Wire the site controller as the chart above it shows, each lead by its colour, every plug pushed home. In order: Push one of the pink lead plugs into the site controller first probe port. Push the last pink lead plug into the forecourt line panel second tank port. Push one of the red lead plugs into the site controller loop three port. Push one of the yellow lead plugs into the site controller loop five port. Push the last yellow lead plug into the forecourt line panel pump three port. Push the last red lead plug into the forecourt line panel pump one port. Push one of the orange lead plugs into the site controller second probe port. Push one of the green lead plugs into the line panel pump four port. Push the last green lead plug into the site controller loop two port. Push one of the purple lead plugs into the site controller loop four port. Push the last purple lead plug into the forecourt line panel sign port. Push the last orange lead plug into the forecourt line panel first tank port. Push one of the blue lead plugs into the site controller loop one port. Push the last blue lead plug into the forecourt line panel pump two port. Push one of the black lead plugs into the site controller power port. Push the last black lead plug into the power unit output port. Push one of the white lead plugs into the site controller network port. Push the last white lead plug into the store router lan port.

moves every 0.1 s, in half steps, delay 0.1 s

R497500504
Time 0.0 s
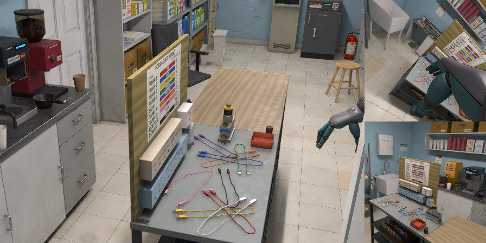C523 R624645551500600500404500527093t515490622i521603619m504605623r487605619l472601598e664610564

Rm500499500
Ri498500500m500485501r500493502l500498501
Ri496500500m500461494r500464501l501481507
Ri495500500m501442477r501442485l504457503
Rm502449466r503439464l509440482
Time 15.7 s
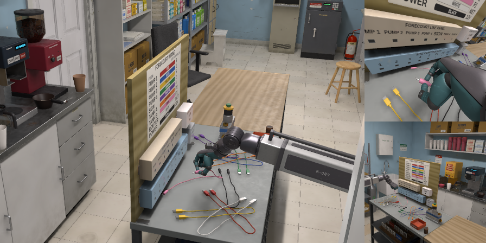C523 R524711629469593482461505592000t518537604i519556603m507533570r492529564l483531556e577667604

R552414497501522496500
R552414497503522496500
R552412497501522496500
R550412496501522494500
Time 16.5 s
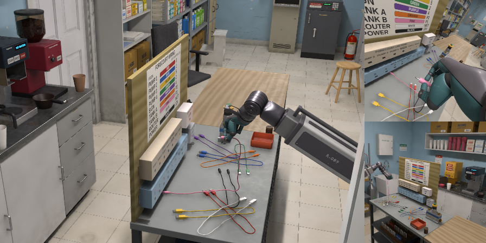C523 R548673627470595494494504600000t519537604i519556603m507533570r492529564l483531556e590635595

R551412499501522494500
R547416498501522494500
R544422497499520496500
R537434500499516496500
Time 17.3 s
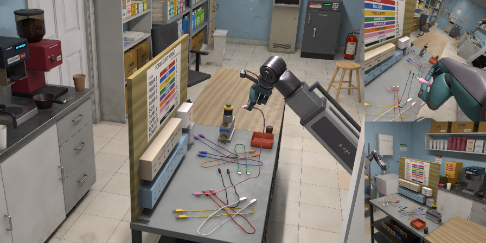C523 R565645626473596502518503598000t519537604i519556603m507533570r492529564l483531556e595613591

Rt500510492i501493497r500500498l501500500
Rt500508493i501494497
hold
R497502504l500500501
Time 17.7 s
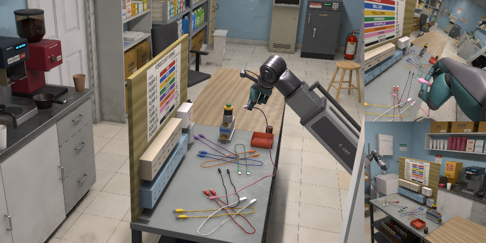C523 R565645626474596502518503598000t518537604i519558604m507533570r492528563l483531556e594613591

hold
R497500504
hold
hold
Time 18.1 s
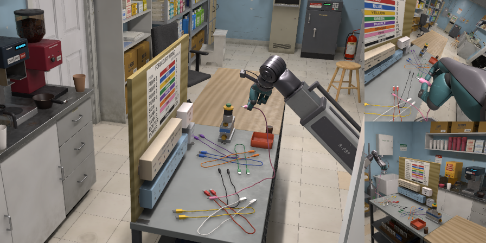C523 R565645626474596502518503598000t519537604i519558604m507533570r492528563l483531556e594614591

hold
hold
hold
hold
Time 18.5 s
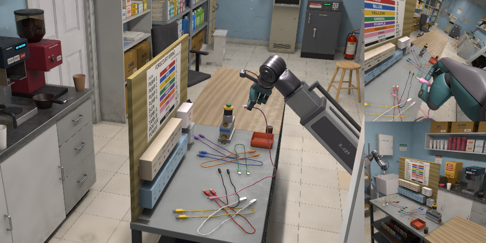C523 R565645626474596502518503598000t519537604i519558604m507533570r492528563l483531556e594614591

Rt500507495i502491495r500500499
hold
hold
hold
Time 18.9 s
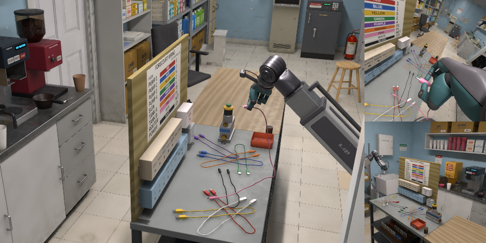C523 R565645626474596502518503598000t519537604i520558604m507533570r492528563l483531556e594614591

hold
hold
hold
hold
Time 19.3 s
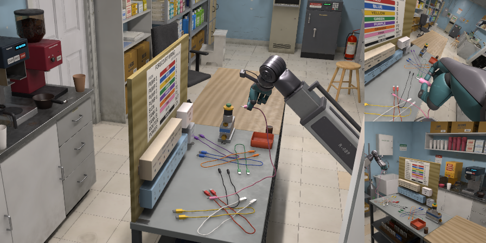C523 R565645626474596502518503598000t519537604i520558604m507533570r492528563l483531556e594614591

R472508517500502502500
R442516533499504504500
R428524542500504508500t500508494i501491494
R425530547502502511500t500510493i501489493
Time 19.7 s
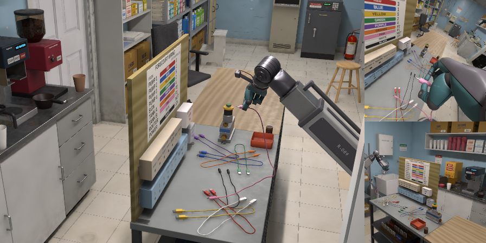C523 R557647631472596502520503598000t519537604i520558604m507532570r492528563l483531556e586616596

R420532551502502511500t501512492i503487492
R417534552500504510500t501514490i501486490
R431552555500504510500t502517488i499486491
R455570560502504511500t503518486i503485489
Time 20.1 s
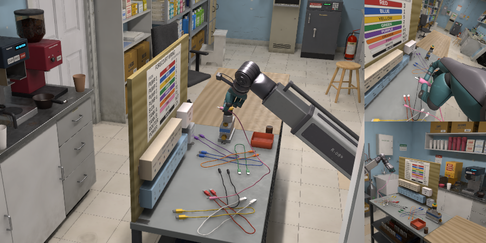C523 R540655641465594503522505597000t518537604i520556603m507532570r492528563l483531556e573623606

R479582561502504511500i503485490
R496588558502504511500
R504592558502504511500
R506592557502504511500
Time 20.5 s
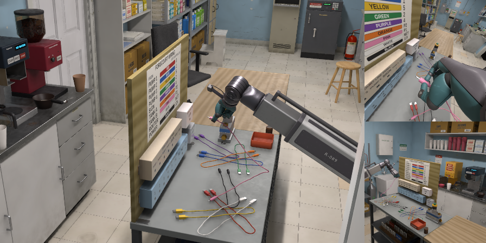C523 R536673654458591505524505597000t519537604i519556603m507532570r492528563l483531556e574640615

R506592557502504511500
R506592557502504509500
R505594556502504509500
R499594551502504509500
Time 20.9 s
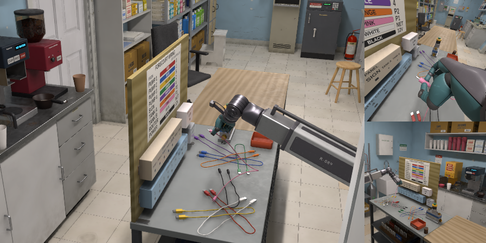C523 R537694667452588508527506596000t519537604i519556603m507532570r492528563l483531556e577659624

R491596545502504509500
R482596539502502509500
R467596530
R455596521
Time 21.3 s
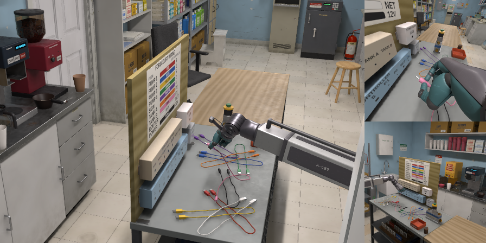C523 R534715676447584510528507596000t519537604i519556603m507532570r492528563l483531556e575677631

R446592513
R439584510
R429568509
R422550510
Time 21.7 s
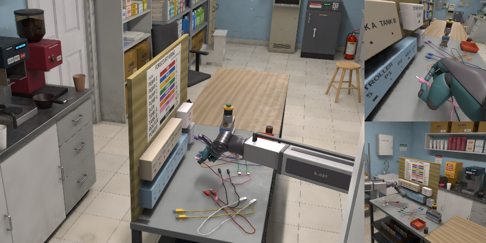C523 R521734679447584510528507596000t519537604i519556603m507532570r492528563l483531556e562693634

R432530510
R448514512
R472504508t501516487i503487491
R489500504t500512491i502491495l501500500
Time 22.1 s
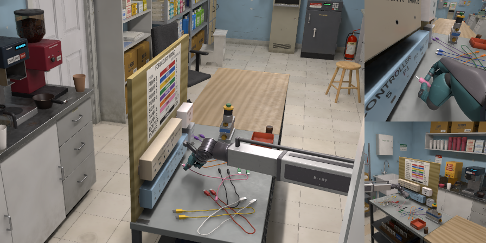C523 R508740682447584510528506596000t519537604i519556603m507532570r492528563l483531556e551696637

R498500502t499508493i501494497
hold
hold
Rl500500501
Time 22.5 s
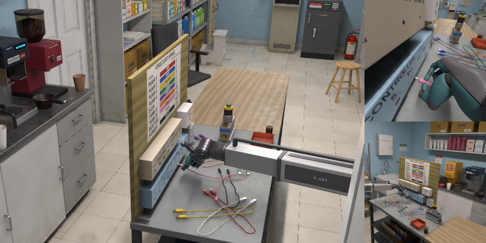C523 R507740682447584510528506596000t518538604i519557604m507532570r493528563l483531556e550696637

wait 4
R500500500
hold
hold
R498498500497498493500
R494498501497496487500
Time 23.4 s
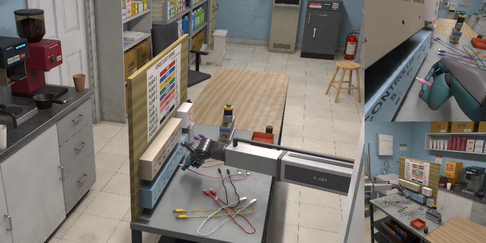C523 R507740682447585510528507596000t517537604i519557604m507532570r492528563l483531556e550696637

R492500500497496487500
R494500501497496487500
R493498503498496491500
R491498504
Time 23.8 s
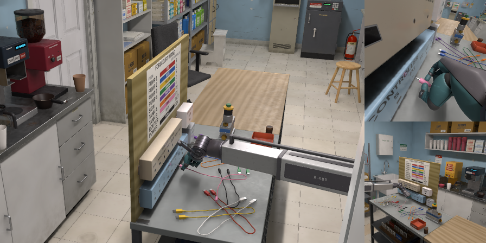C523 R506740682456589506526506596000t517537604i519557604m507532570r492528563l483531556e546694639

R491500504
R493500503
R496500501
R496500501t502508494l501500501
